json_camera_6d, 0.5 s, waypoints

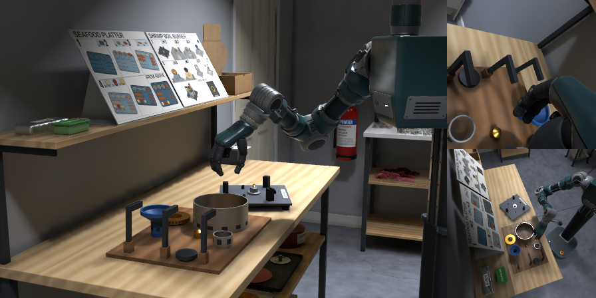R 14 58 1547, -7 96 29, -93 5 -37, 36, tips 15 22 124, 23 73 125, 6 72 125, -10 41 66, -21 39 59. Base. Camera 1390, 0 -98 -19
{"arm": {"position": [0.014, 0.058, 1.547], "rotation": [0.371, 0.293, -0.881, -0.926, 0.048, -0.374], "gripper": 0.036, "thumb": [0.015, 0.022, 0.124], "index": [0.023, 0.073, 0.125], "middle": [0.006, 0.072, 0.125], "ring": [-0.010, 0.041, 0.066], "little": [-0.021, 0.039, 0.059]}, "base": [0.000, 0.000, 0.000]}

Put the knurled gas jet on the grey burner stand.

{"arm": {"position": [-0.072, 0.204, 1.612], "rotation": [0.371, 0.292, -0.882, -0.926, 0.047, -0.374], "gripper": 0.036, "thumb": [0.015, 0.021, 0.124], "index": [0.023, 0.073, 0.125], "middle": [0.006, 0.072, 0.125], "ring": [-0.010, 0.041, 0.066], "little": [-0.021, 0.039, 0.059]}, "base": [0.000, 0.000, 0.000]}
